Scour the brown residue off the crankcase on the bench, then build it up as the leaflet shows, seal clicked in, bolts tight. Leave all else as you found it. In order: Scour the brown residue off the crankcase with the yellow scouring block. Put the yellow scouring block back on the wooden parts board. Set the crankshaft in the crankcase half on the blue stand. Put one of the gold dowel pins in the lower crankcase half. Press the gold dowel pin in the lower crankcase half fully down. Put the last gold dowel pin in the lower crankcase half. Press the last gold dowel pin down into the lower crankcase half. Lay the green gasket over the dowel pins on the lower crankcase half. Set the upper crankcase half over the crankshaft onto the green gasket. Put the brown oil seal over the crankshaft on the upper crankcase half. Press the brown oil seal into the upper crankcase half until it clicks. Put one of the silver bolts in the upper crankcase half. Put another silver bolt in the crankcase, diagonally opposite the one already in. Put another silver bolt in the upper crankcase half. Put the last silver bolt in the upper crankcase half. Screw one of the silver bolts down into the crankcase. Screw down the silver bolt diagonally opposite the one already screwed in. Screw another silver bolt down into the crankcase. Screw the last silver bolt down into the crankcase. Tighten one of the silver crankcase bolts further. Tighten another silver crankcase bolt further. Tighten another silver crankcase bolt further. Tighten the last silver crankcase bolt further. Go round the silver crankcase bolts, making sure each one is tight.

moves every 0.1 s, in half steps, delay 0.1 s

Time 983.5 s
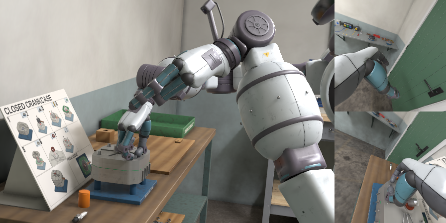C510 R479600624500600500446500416005t524540633i526576635m509555592e550551744 L490537503422561513514496599068t521502653i521382655m509446593e584595474

R500500500500520500500t500497500i500496501
R498500501500532500500i500495500
R500500500500526500500i501494500
Ri501494500
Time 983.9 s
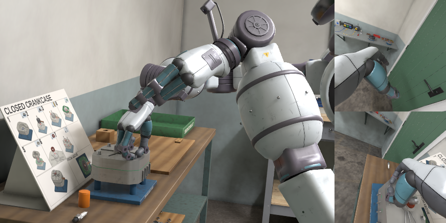C510 R479600624500600500436500423005t524538633i527571636m509555592e551551744 L490537503422561513514496599068t521502653i521382655m509446593e584595474

Rt500504499i500498499
Rt501507499i501498498m500500498
Rm500500497
R501500502501508502500t501505499i501497498
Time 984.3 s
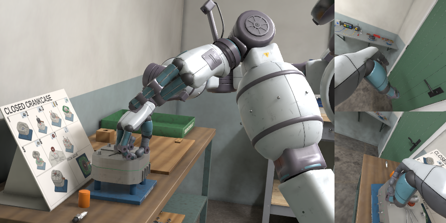C510 R479600624500600500433500426001t524540633i528567635m509555592e551551744 L490537503422561513514496599068t521502653i521382655m509446593e584595474

R499500503500526500500t500505498i500496498m500499497
R499500503500530500500t500505498i500495498
R500500500500518500500t500505498i501494497m500500498
Rt501506498m500500498
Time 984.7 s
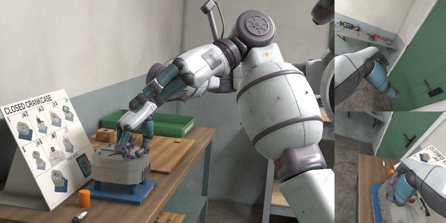C510 R479600624500600499423500436000t524542633i527568635m509554588e551551744 L490537503422561513514496599068t521502653i521382655m509446593e584595474

Rt501507498i501493497
hold
R500502500500504500500t501508497i501492496m500500499e500494500
R499502503500518500500e496492497
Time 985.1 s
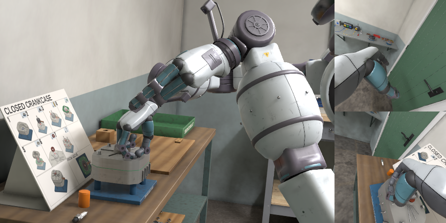C510 R479600624500600500422499438000t524542633i527567636m509554586e551551744 L490537503422561513514496599068t521502653i521382655m509446593e584595474

R499502503500532500500t502510496i502490495m500500498
R501502502500526500500
hold
Rt502511495i502489493m500501499
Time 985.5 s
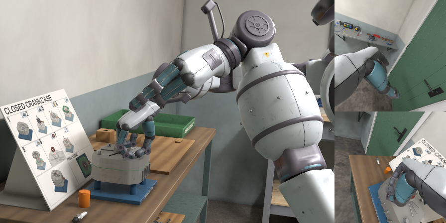C510 R479600624499600499413499451000t523543633i528567636m509554585e550550743 L490537503422561513514496599068t521502653i521382655m509446593e583595474

hold
Rt503512495i503488493m500501498
R498504501502510499500t503513494i503487492
R501504502502526499500
R502504499500530500500
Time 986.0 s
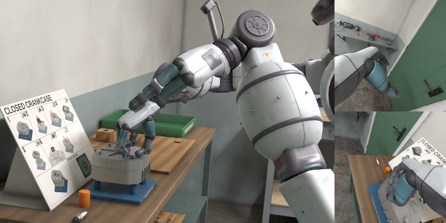C510 R479600625500600500412499453000t524543633i531567636m509555583e550550743 L490537503422561513514496599068t521502653i521382655m509446593e583595474

R500504500500518500500t503514493i500486491m500500499
hold
Rt505516492i501485490m500500499
hold
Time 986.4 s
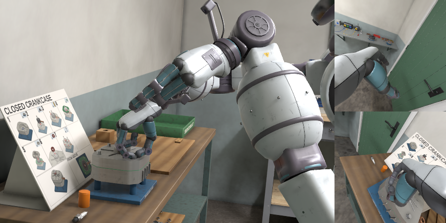C510 R480600624499600500406499465000t522543633i530567636m509555582e549551741 L490537503422561513514496599068t521502653i521382655m509446593e583595474

R498504501500504500500i502484490m500500499
R499504503500518500500t505517491i502483489m500500498
R499504503500532500500
R499504503500526500500t506519491
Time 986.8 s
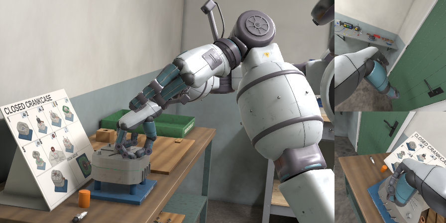C510 R480600625499600499405499469000t522543633i527567636m509555581e548551741 L490537503422561513514496599068t521502653i521382655m509446593e583595474

R500504500500512500500e495496491
hold
hold
hold
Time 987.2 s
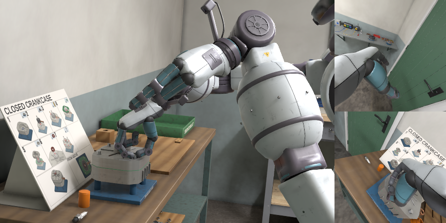C510 R480600625499600499402499480000t522543633i529567636m509555580e547551739 L490537503421561513514496599068t521502653i521382655m509446593e584595474

R500506500502518499500
R500506500502534499500
R500506500500528500500
hold
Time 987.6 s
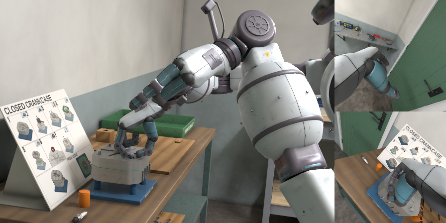C510 R480600625499600500400499491000t521543633i529567636m509555580e546551736 L490537503422561513514496599068t521502653i521382655m509446593e584595474

hold
R500506500502518499500
R500506500501534497500t508519490i502482488m500501499e483500473
R502506499500528500500
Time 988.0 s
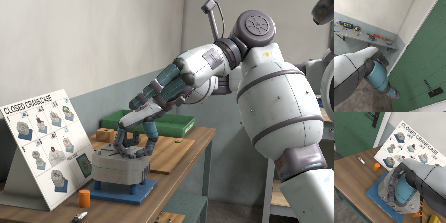C510 R480600625499600499400499497000t521543633i529567636m509555580e545552735 L490537503422561513514496599068t521502653i521382655m509446593e584595474

R502504499500512500500
Rt509519490i502483489
R499504498
hold
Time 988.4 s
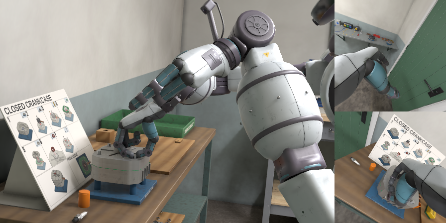C510 R480600625499600499401499512000t521543633i529567636m509556579e543551732 L490537503422561513514496599068t521502653i521382655m509446593e583595474

R499500498
hold
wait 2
Rt505512494i501490494
Rt501502499i500498499
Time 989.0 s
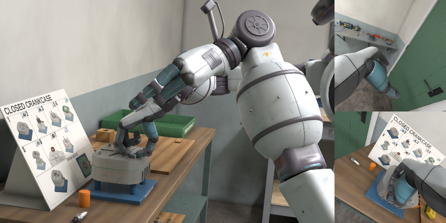C510 R480600626499600499401500512000t523543633i528566636m509556579e543551732 L490537503422561513514496599068t521502653i521382655m509446593e583595474

Rt500499500i500501500
hold
R501502497t500499500i500501500
Rt500499500i500501500
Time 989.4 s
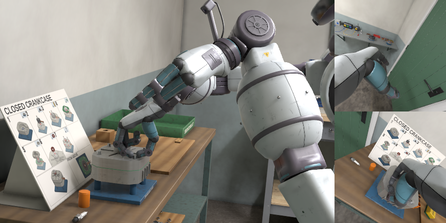C510 R480600625499600499401500512001t522541633i528568636m509556579e543551732 L490537503422561513514496599068t521502653i521382655m509446593e583595474

Rt501495500i500504500
Rt501491501i499512499m500499506
Rt502491500i498513499m500500507
Rt502497500i499508500m500500507
Rt501502499i499501500m500500507
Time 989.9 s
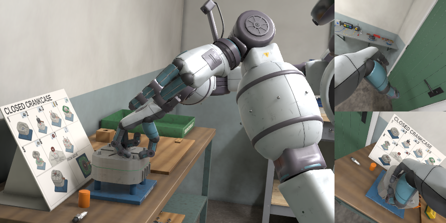C510 R480600625500600499401500512013t523534634i527578635m509555583e543552732 L490537503422561513514496599068t521502653i521382655m509446593e583595474

Rt501504500m500499506
R499502498t500503500m500499505
Rt500502500m500499503
hold
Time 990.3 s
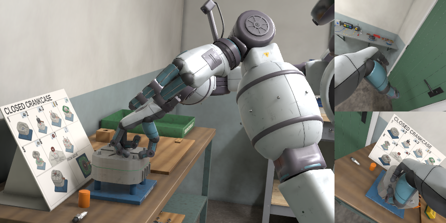C510 R480600625499600499401500512011t524536633i526579635m509555591e543552732 L490537503422561513514496599068t521502653i521382655m509446593e583595474

hold
R500478500
R500456500502498499500
R501450497500490500500
R501466497500478500500
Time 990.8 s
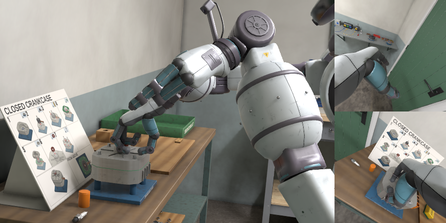C510 R480596625499600500401500512009t524537633i526579635m509554592e543550732 L490537503422561513514496599068t521502653i521382655m509446593e583595474

R500478500500468500500e513480527
R500482500500464500500
R502484499500462500500
R502484499499460498500
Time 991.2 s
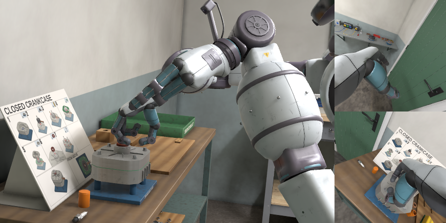C510 R480590625499600500400500493009t524537633i526579635m509554592e544546736 L490537503422561513514496599068t521502653i521382655m509446593e583596474

R502484499499460498500
R500484500499460498500
R500482500498460501500
R499482498498460501500e512492518
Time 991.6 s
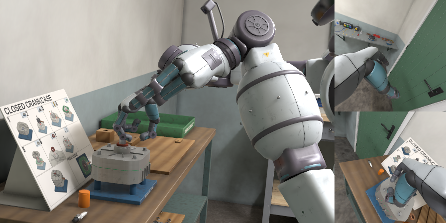C510 R480587624500600501406500465009t524537633i526579635m509554592e547545740 L490537503422561513514496599068t521502653i521382655m509446593e583596474

R502484499499462498500e510490515
R502484499499462498500e508492510
R501488497499466498500
R499490498500472500500
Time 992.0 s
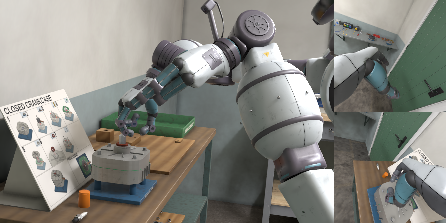C510 R481583624500600501419500441009t524537633i526579635m509554592e549543743 L490537503421561513514496599068t521502653i521382655m509446593e584595474

R500492500500480500500
R500494500500486500500
hold
hold
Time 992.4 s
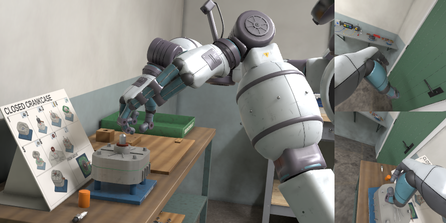C510 R481582624500600501430500429009t524537633i526579635m509554592e550543744 L490537503422561513514496599068t521502653i521382655m509446593e584595474

R500500500
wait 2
Rt500499502i499502503
Rt500491510i497512512
Rt501477519i496530519
Rt502459517i497542514
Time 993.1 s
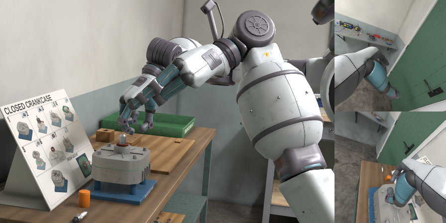C510 R481582624500600501430501428011t524536634i526581637m509554592e549543743 L490537503422561513514496599068t521502653i521382655m509446593e584595474

Rt499462509i499535505
Rt497473501i500517500
Ri500507499
Rt498495499
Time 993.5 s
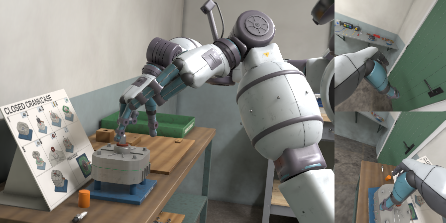C510 R481582624500600501430501428079t524491653i522627654m509554592e549543743 L490537503422561513514496599068t521502653i521382655m509446593e584595474

hold
hold
R500510500t500507501i500497501
R500520500t500511501i500494501
R502526499t500513501i500491501
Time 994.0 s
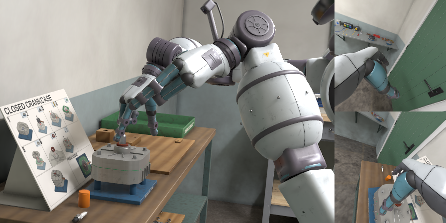C510 R480582624500600501430500428083t522487652i522628653m509554592e549544743 L490537503422561513514496599068t521502653i521382655m509446593e584595474

R500524500t500511500i500490500
R500524500i500493499
R500522500
R500514500t499500498i499495499
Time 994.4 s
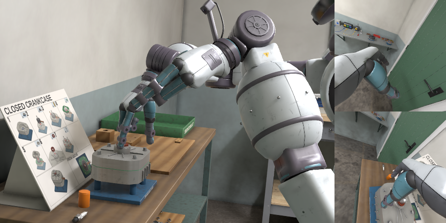C510 R481587624500600501430501428060t522503655i522613656m509554592e550547744 L490537503422561513514496599068t521502653i521382655m509446593e584595474

Rt499504500i499493500
Rt500508500i500490500
Rt500510500i500490500
Rt500511500i500490500
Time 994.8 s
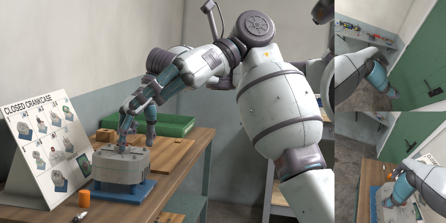C510 R481589624500600501430501428053t521506653i521606655m509554592e550548744 L490537503422561513514496599068t521502653i521382655m509446593e584595474

Rt500511500i501490500
Rt500511500i501489500
Rt500510500i501489500
Rt500509500i501489500
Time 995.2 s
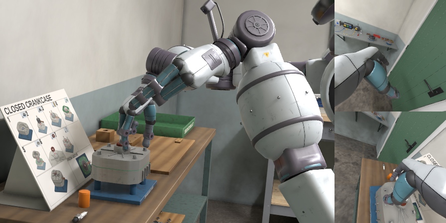C510 R481589624500600501430501428034t521520653i522593655m509554592e550548744 L490537503422561513514496599068t521502653i521382655m509446593e584595474

Rt500509500i501494500
Rt500510500i501494500
Rt500502500i500498500
Rt501504499i501491498m500500499
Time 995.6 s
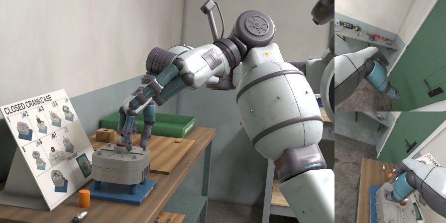C510 R481589624500600501430501428018t521531653i523583655m509554592e550548744 L490537503422561513514496599068t521502653i521382655m509446593e584595474

Rt500501500i500498500m500500501
Rt500504500
hold
Rt500507498i501493498m500500499
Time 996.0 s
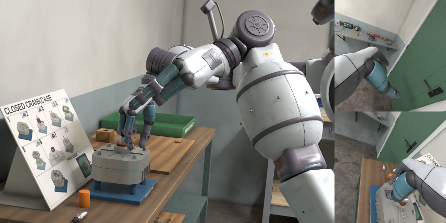C510 R481589624500600501430501428012t522534653i523578655m509554593e550548744 L490537503422561513514496599068t521502653i521382655m509446593e584595474

Rt500501500i500501500m499500500
Ri500502500
hold
hold
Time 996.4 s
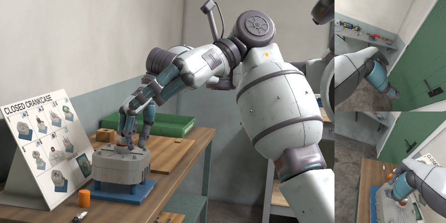C510 R481589624500600501430501428008t522538652i524576654m508554593e550548744 L490537503422561513514496599068t521502653i521382655m509446593e584595474

Rt500501500
Rt500501500
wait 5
R500508500497498499500
R498516501
R499520503e502506503
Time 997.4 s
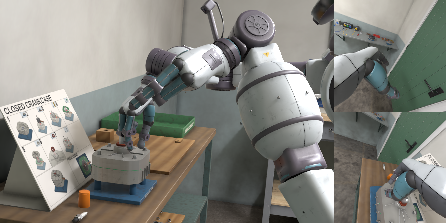C510 R481590624500600500431500428010t522537653i524579655m508554593e550548744 L490537503422561513514496599068t521502653i521382655m509446593e584595474

R499516503
R500510500
hold
hold
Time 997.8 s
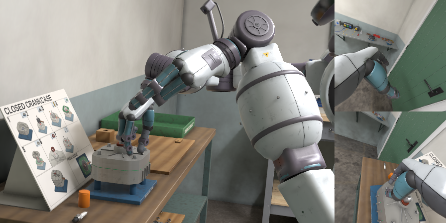C510 R480593624500600500431500428010t522537653i524579655m508554593e551550744 L490537503422561513514496599068t521502653i521382655m509446593e583595474

hold
R500502500
R498508501
R498512501500502500500
R500512500
R500510500
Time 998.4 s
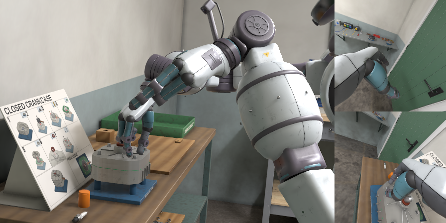C510 R480594624500600500431500428010t522537653i524579655m508554593e551550744 L490537503422561513514496599068t521502653i521382655m509446593e583595474

R500512500
R500512500
R501512502
Rt500503499i500497499m500500499
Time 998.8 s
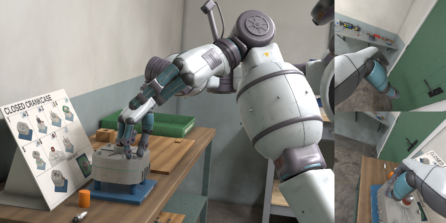C510 R480595624500600499430499428010t522537653i524579655m508554593e551551744 L490537503422561513514496599068t521502653i521382655m509446593e583595474

Rt501509498i501492498m500500496
R502512499t500501500i499500500m500500499
R497500499500500500500t501506499i500496499m500500499
R497500499t501511497i501491497m500500497
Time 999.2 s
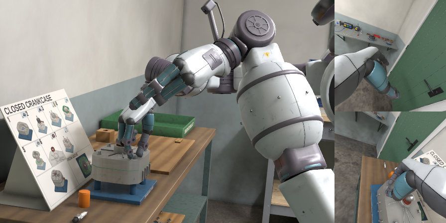C510 R480596624500600499430500428005t522540652i525575653m509554591e551552744 L490537503422561513514496599068t521502653i521382655m509446593e583596474

Rt502515496i502486496
Rt501511497i502490497m500500496
Rt500505499i500498500m500500496
Rt499500500i499503501m500500496
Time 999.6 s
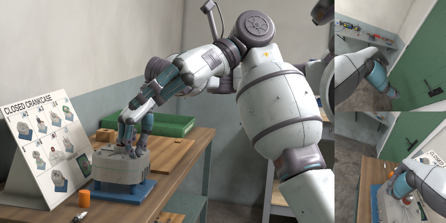C510 R480595624500600499430500428000t522546651i525569652m509554588e551552744 L490537503422561513514496599068t521502653i521382655m509446593e583595474

R501502497t500498501i499504502
R501502497503500501500m500500499
R501502497t500501500i500500501m500500502
R502502499502500499500t500503500i500498500
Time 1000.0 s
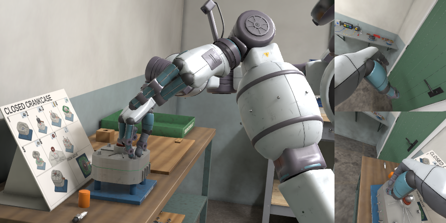C510 R480595624500600500430500428000t522544652i524573654m509554584e551551744 L490537503422561513514496599068t521502653i521382655m509446593e583595474

R502502499t500504499i500497499m500500502
Rt500504499i500496499
Rt500504499i500496499
Rt500504499i500496499
Rt500502499i500498499
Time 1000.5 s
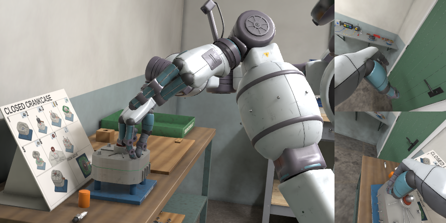C510 R480596624500600501430501428000t522548651i525569653m509554586e550551744 L490537503422561513514496599068t521502653i521382655m509446593e583595474

R500500500t500498500i500502500m500500501
Rt500492501i499508501m500499504
Rt499489502i498510502m500500506
Rt500490502i499509502m500499504
Rm500501503
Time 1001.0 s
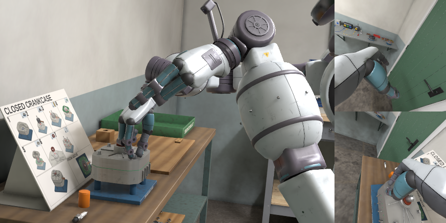C510 R481595624500600501430501428004t521540652i524575654m509554591e550551744 L490537503422561513514496599068t521502653i521382655m509446593e583595474

Rt500498500
R500500500
R500498500
hold
hold
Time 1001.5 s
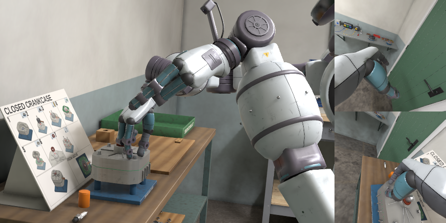C510 R481595624500600500430501428010t521537653i524579655m509555593e551551744 L490537503422561513514496599068t521502653i521382655m509446593e583595474

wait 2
R500504500
R500506500
R498510501
R500500500
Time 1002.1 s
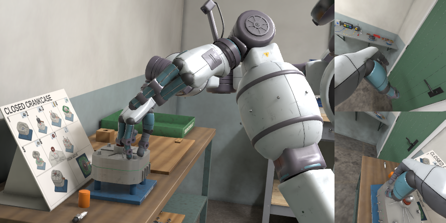C510 R480595624500600500430500428010t521537653i524579655m509555593e551551744 L490537503422561513514496599068t521502653i521382655m509446593e583595474

hold
hold
hold
hold
hold
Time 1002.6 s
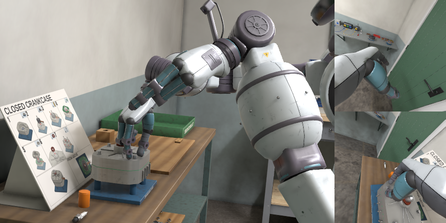C510 R480595624500600500430501428010t521537653i524580655m509555593e551551744 L490537503422561513514496599068t521502653i521382655m509446593e583595474

Rt500503501i500496500
R500500500498500501500t500504501i500494500
Rt500505500i500494500
Rt500506500i501493500
Rt500506500i501494500
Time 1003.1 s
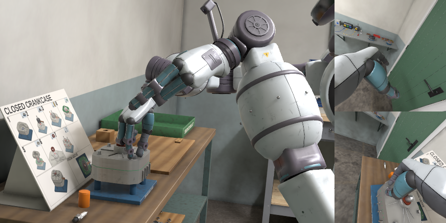C510 R480595624500600500430500428003t521541654i524574655m509555593e551552744 L490537503422561513514496599068t521502653i521382655m509446593e583595474

Rt500505500i501493500
Ri500498500
R500502500t501508497i502490496m500500499
Rt502516494i503483493m500499496
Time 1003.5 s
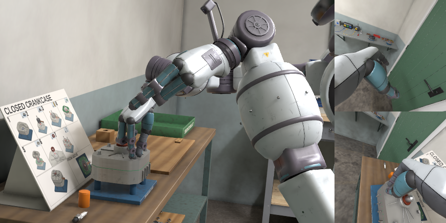C510 R480595624500600500430500428000t521544654i524570656m509555593e551552744 L490537503422561513514496599068t521502653i521382655m509446593e583595474

R500502500500508500500t503524490i505475489
R500502500500522500500t502525490i504475489m500500496
R501506502500524500500t502519493i504480492m500500496
Rm500500496
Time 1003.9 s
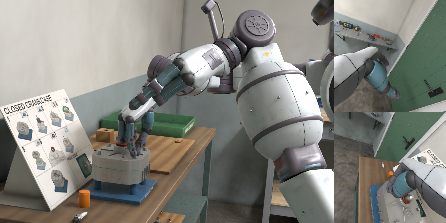C510 R480594624500600499424499435000t522551651i526565654m509554588e551551744 L490537503422561513514496599068t521502653i521382655m509446593e583595474

R500510500t502516494i502482492m500500496
Rt499497502i497502501m499500507
Rt499499502i497500501
R502510499502504499500t499500502
